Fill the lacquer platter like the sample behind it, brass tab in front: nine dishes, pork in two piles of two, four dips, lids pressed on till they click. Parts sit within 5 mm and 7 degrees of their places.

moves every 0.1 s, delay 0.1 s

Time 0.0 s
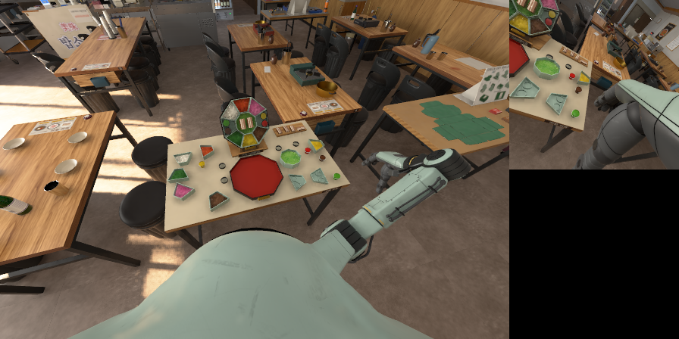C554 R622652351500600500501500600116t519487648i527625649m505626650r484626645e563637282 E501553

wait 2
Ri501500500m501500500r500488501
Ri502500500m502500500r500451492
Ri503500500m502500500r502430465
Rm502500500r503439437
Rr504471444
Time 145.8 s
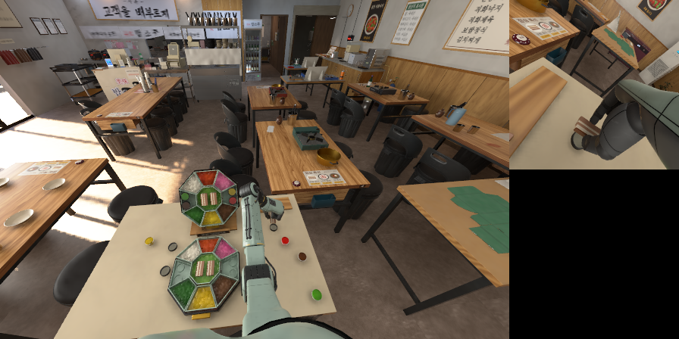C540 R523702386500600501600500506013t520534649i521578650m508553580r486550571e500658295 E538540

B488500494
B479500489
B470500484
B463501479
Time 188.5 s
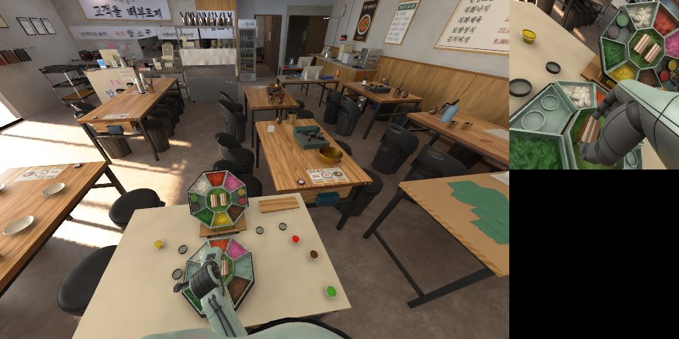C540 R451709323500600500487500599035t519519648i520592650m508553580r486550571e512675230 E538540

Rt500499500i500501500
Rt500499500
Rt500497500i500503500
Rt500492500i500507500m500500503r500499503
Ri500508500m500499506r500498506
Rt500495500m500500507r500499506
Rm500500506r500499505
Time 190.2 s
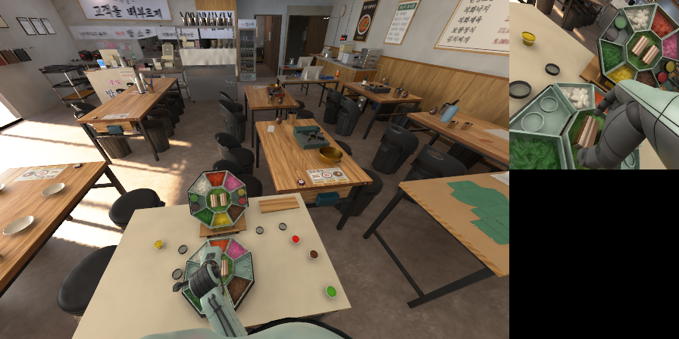C540 R451704323500600500487500599046t519512648i520600650m508552589r486549579e512675231 E538540

R500488500
hold
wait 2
Rt500499500i500501500m500500501
Rt500494501i502508502m499501514
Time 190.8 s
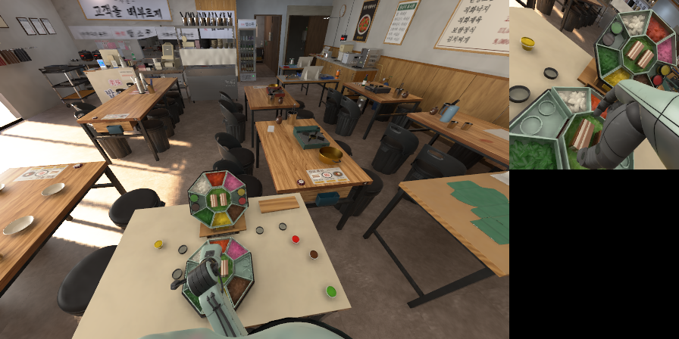C540 R451702323500600500487500599046t519512648i519600650m508552589r486549579e511675232 E538540

Rt500485501i506515501m498514538
Rt501480500i509520500m499549556
Rt501482498i507517498m501564546
Rt500489498i506510498m502553521
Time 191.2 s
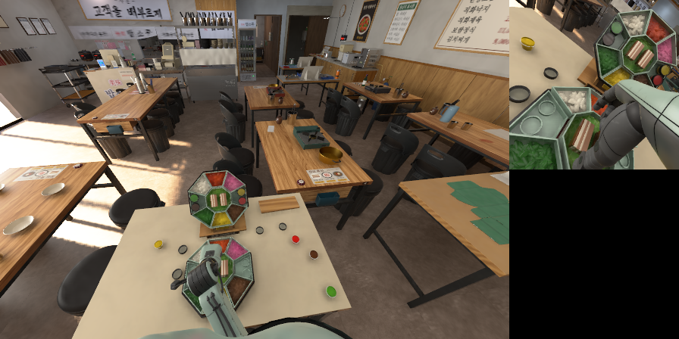C540 R451702323500600500487500599105t520490648i528624650m507604650r486549579e511675232 E538540

Rm502532503
Rm501515499
Rm500508500
hold
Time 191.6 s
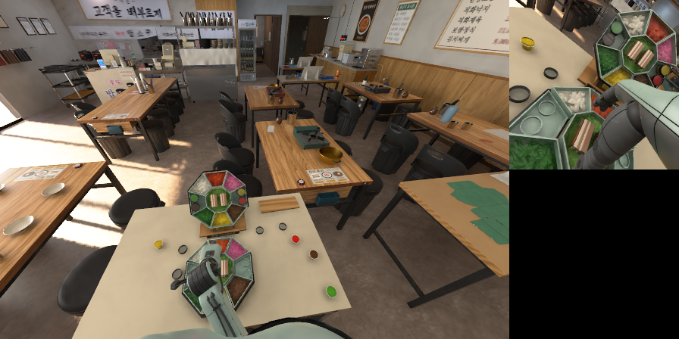C540 R451702323500600500487500599116t519487647i531622650m508625650r486549579e511675232 E538540

R496499502t500503501i500498500m500495500
R489497505t500507501i500495500m500491500
R479496508t500510501i500493499m500488500
R470495512t500511500i501495498m500489500
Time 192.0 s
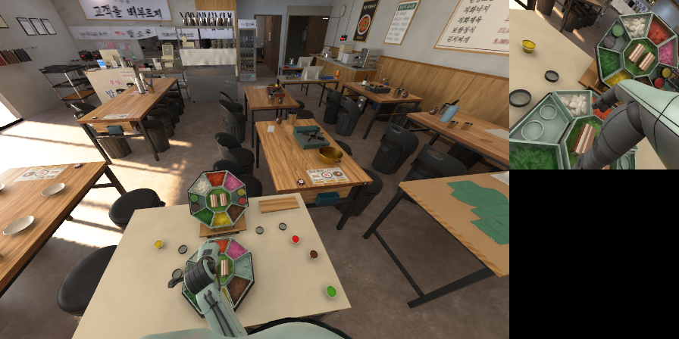C540 R446701325500600500487500599103t519494649i530614652m508617650r486549579e507675236 E538540

R461493517t500510500m500489500
R455493519t500510500i500496499m500489500
R451493520t500511500i500494500m500489500
R450494521t500511500i500491500m500489500
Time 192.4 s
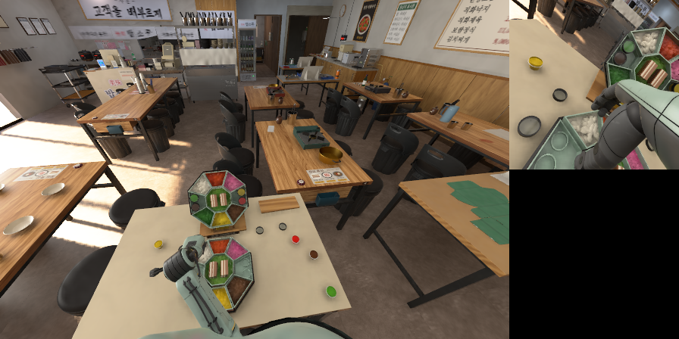C540 R427698333500600499487501599081t519507649i531608650m508603650r486549579e493674250 E538540

R450495521501501500500t500511500i500490500m500490500
R451496521t500509500i500489500m500495500
R450497520t500503500i500495500m500496500
R450499520500500501500t500502500i500495500
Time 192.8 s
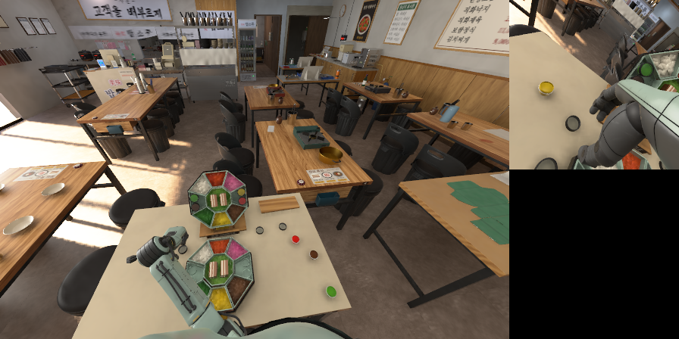C540 R405696343501600500488500599059t519518649i531596650m508595650r486549579e476668262 E538540

R450500521t501500500i500499500
R450501521t501504500i500497500m500497500r500500497
R454502520501501501500t500501500m500501500r501500500
R460502517t500503500i500498500m500499500
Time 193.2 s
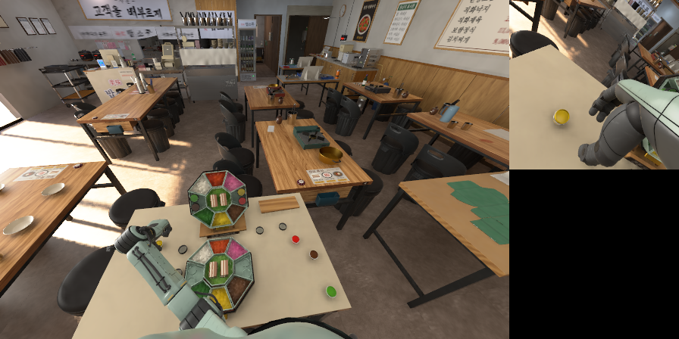C540 R384697352501600499489501599055t520520649i531594650m508592650r486549578e459657273 E538540

R469502513t500499500m500502500r500500502
R480502509
R489501505t500499500m500501500
hold
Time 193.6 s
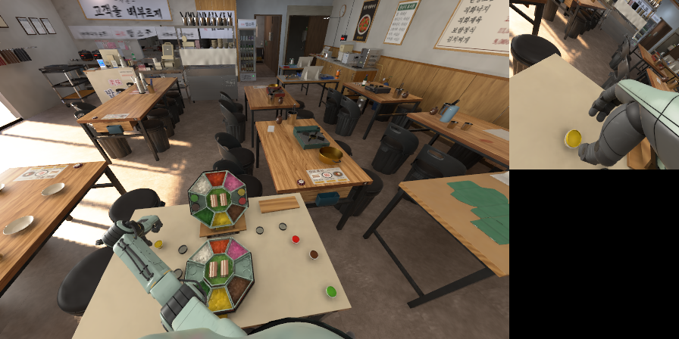C540 R373698356501600500489500599056t520519649i531593650m508593650r486549580e451650277 E538540

hold
hold
hold
R501508499500500501500
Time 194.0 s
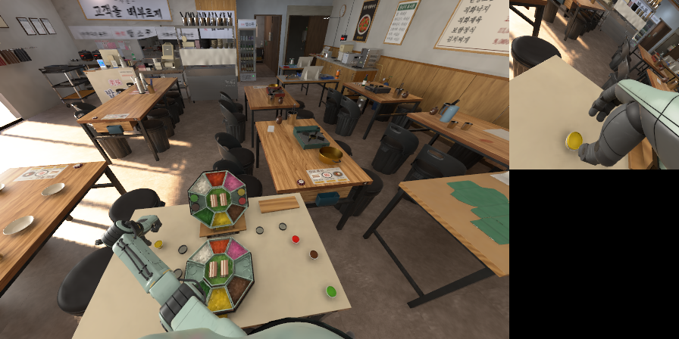C540 R373698356500600500489500599056t520519649i531593650m508593650r486549580e451650277 E538540

R502516498
R502522499
R500523500
R500524500
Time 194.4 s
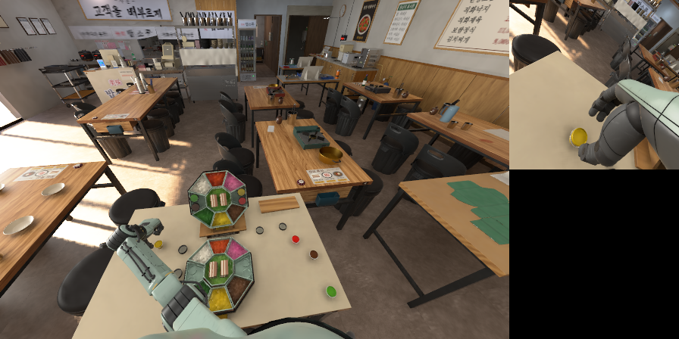C540 R374707356500600500489500599056t520519649i531593650m508593650r486549580e452651276 E538540

R500521500t500502500i500498500m500498500
R500518500t500505500i500494500m500494500
R500514499t500509500i500491500m500491500
R500509499t500511500i500490500m500490500
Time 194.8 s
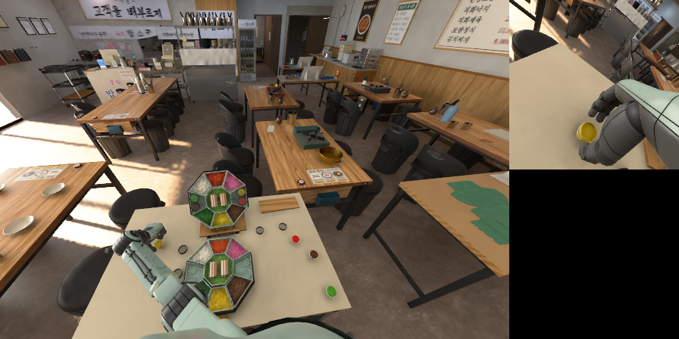C540 R374715355500600500489500599043t520525649i531586650m508586650r486549580e452651276 E538540

R500505500t500509500i500494500m500495500
Rt500503500i500495500m500495500
R501501500t500499500i500499500m500499500
Rt500502499i500498499m500497499r500500499
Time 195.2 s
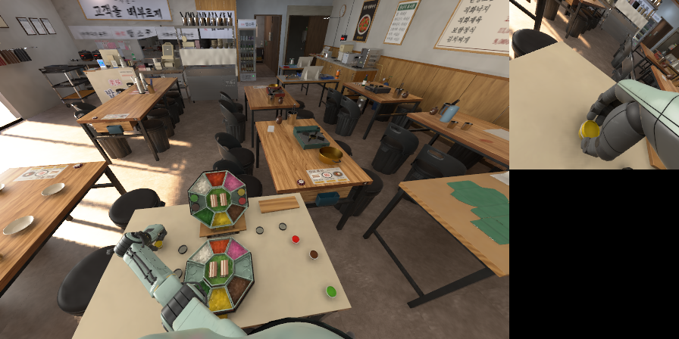C540 R374716356500600500489500599034t520529649i531581650m508582650r486549580e452651276 E538540

Rt500507498i500497499m500497499r500500496
hold
Rt500507499i499496500m500497499r500500496
Rr500500497
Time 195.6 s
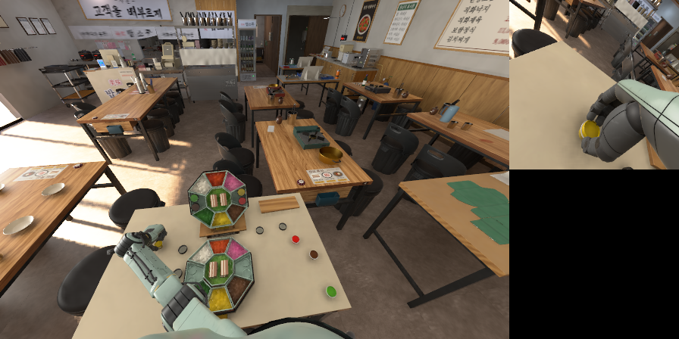C540 R374716356500600500489500599031t520531648i531580650m508581650r486549575e452651276 E538540

Ri499496499m500496499r500500497
Rr500501497
R500499500
R500495500t501507498r500501497
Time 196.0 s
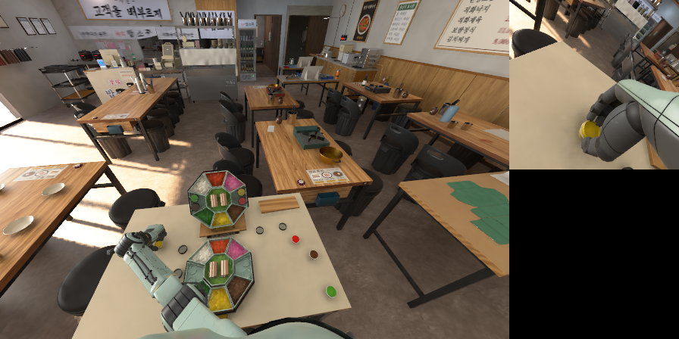C540 R374716355500600500489500599031t519531649i530579650m508581650r486550572e452651276 E538540

R500490500
R500484500r500501497
R500479500
R500474500
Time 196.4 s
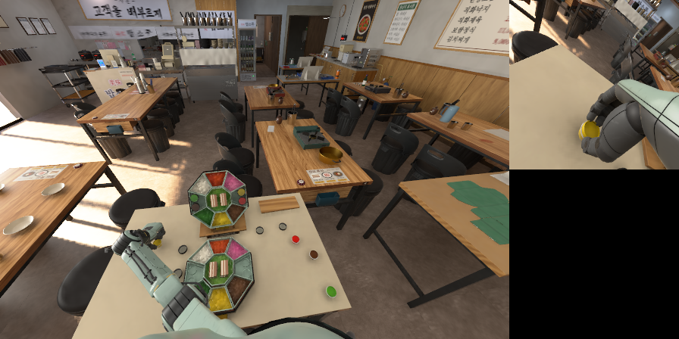C540 R374710356499600500489500599031t520531648i530580650m508581650r486551569e452652276 E538540

R501471500r500501498
R506475499500502500500
R513483498500505500500
R518490498500507500500
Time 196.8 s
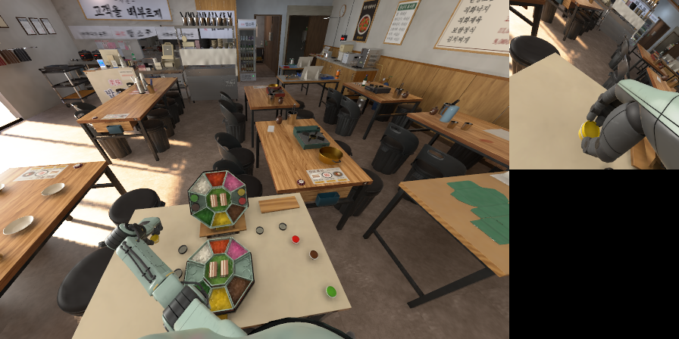C540 R377699355499600500493500600031t520531648i530580650m508581650r486552567e454653275 E538540

R520494498500508500500
R517498498499507499500
R511500498499505499500
R505500499
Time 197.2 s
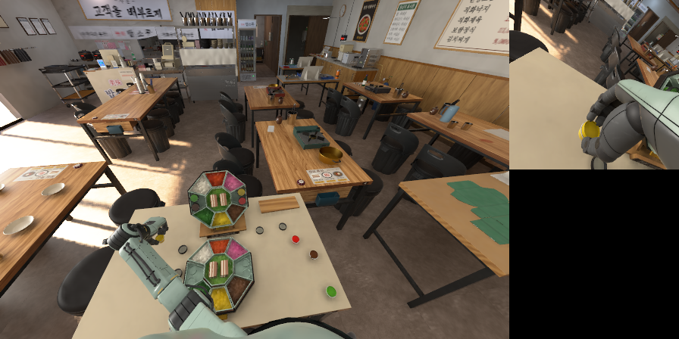C540 R383698354499600500503500600031t520531648i530580650m508581650r486552567e456655274 E538540

hold
hold
hold
R500497500
R500491500e499491500
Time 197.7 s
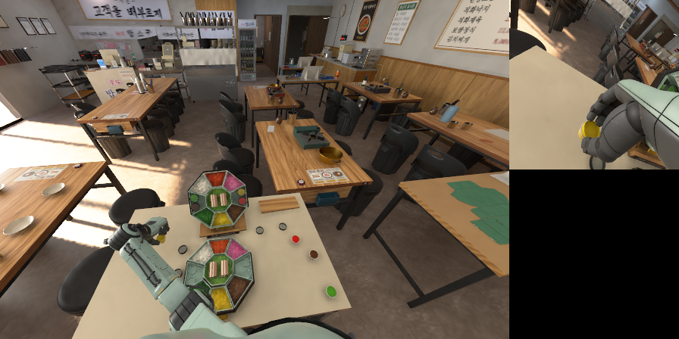C540 R384698354500600500503500600031t520531648i530580650m508581650r486552567e456655274 E538540

R500483500e500482500
R500477500e500478500
R500474500e499478500
R500475500e499479500
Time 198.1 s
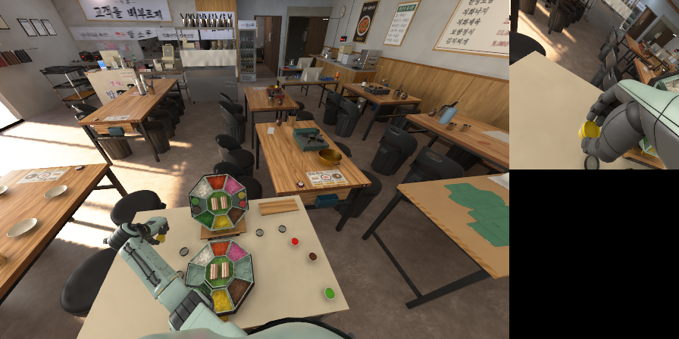C540 R384697354499600500503500600031t520531648i530580650m508581650r486552567e456655274 E538540

R500478500e499479500
R500480500e500480500
R500482500e500480500
R500488500e501482499
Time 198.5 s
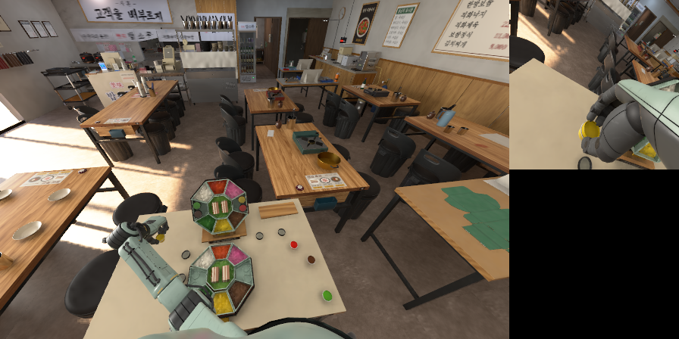C540 R384697354499600500503500600031t520531648i530580650m508581650r486552567e456656274 E538540

hold
hold
hold
hold
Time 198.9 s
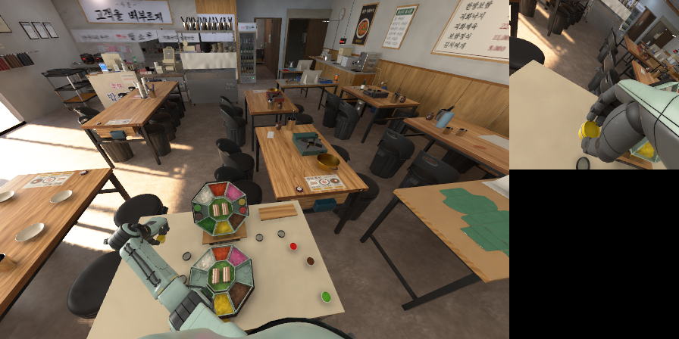C540 R384698354500600500503500600031t520531648i530580650m508581650r486552567e456655274 E538540

hold
B498500500
B492500500
B481500500
B470500500
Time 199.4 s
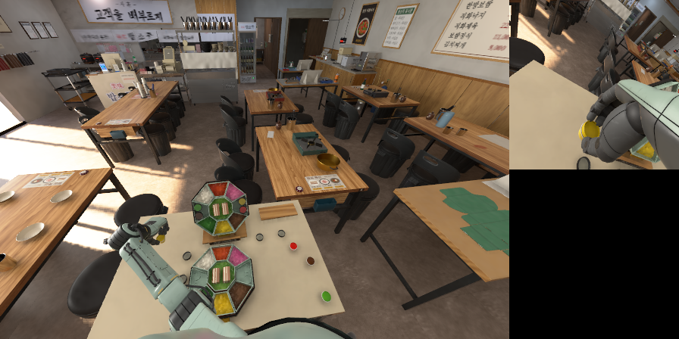C540 R383698354499600500503501600031t520531648i530580650m508581650r486552567e455655272 E538540

B461500500
B453500500
B447500501
B444500501
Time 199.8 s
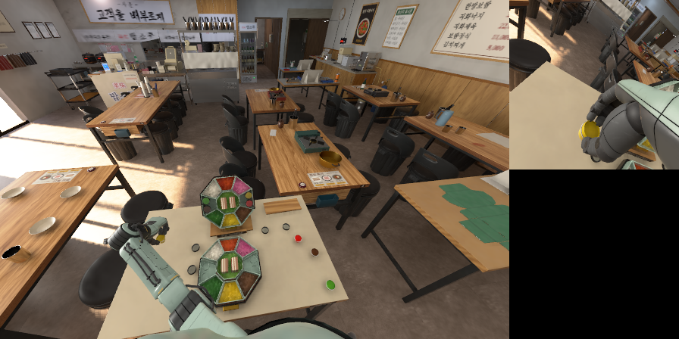C540 R384698354499600500503500600031t520531648i530580650m508581650r486552567e456655274 E538540

B443500500
B444500500
B447500500
B453500500
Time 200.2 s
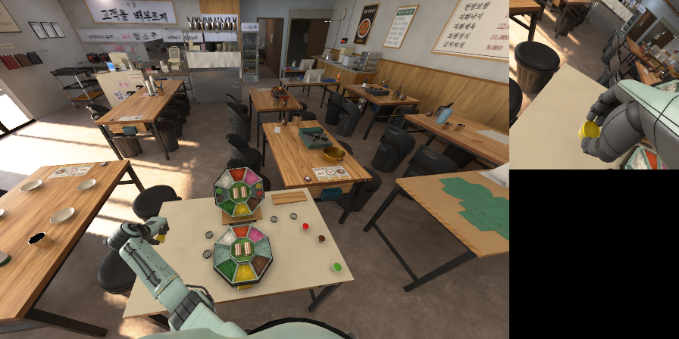C540 R384698354500600500503500600031t520531648i530580650m508581650r486552567e455655272 E538540

B460500500
B470500500
B481500500
hold
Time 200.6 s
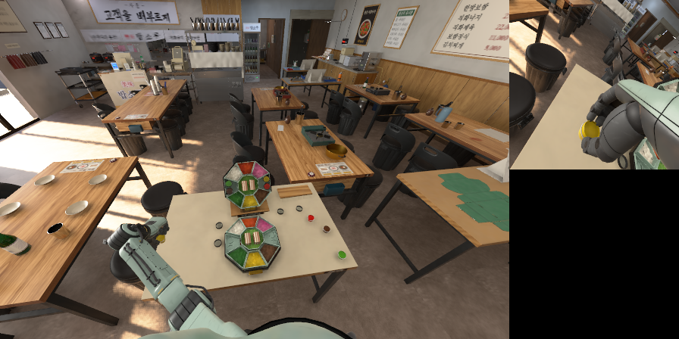C540 R384698355500600500503500600031t520531648i530580650m508581650r486552567e457655274 E538540

B503500499
B515500498
B526500496
B536500493
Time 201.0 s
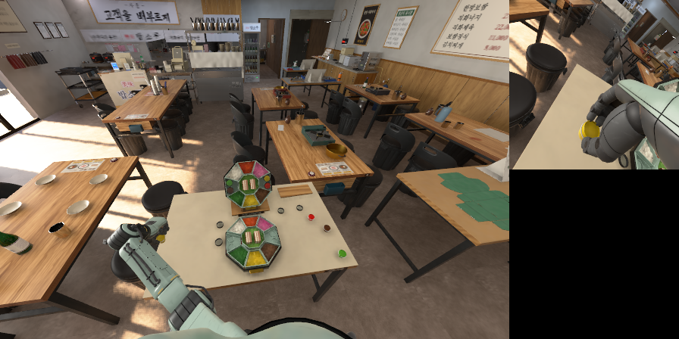C540 R384698355500600500503500600031t520531648i530580650m508581650r486552567e457655275 E538540

B544499491
B551499491
B555500492
B557500492
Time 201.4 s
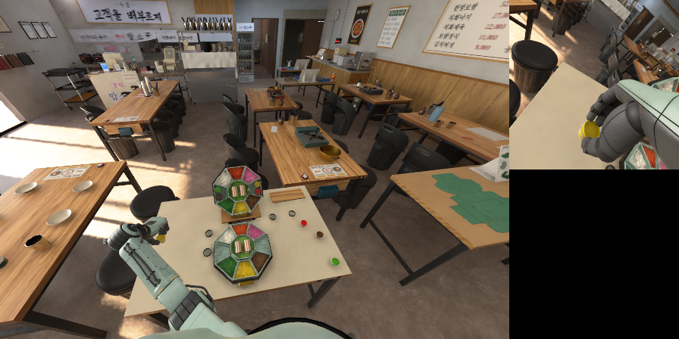C540 R384698354500600500503500600031t520531648i530580650m508581650r486552567e458655277 E538540

B557499490
B554499490
B549500493
B542500494
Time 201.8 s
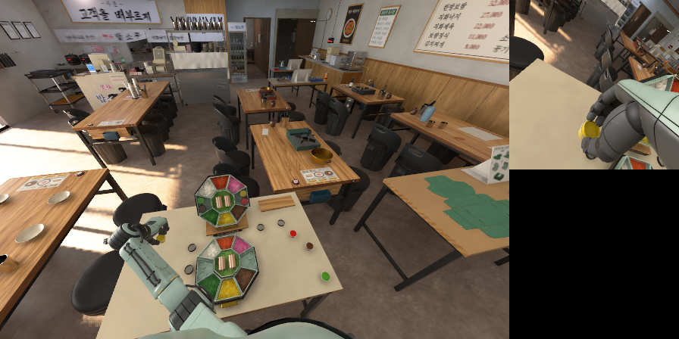C540 R384698354499600500503500600031t520531648i530580650m508581650r486552567e458655276 E538540

B533500494
B523500495
B512500498
hold
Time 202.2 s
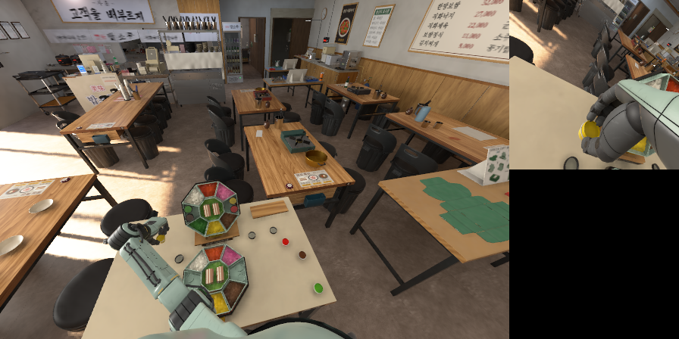C540 R383698354499600499503501600031t520531648i530580650m508581650r486552567e456655273 E538540

hold
hold
hold
hold
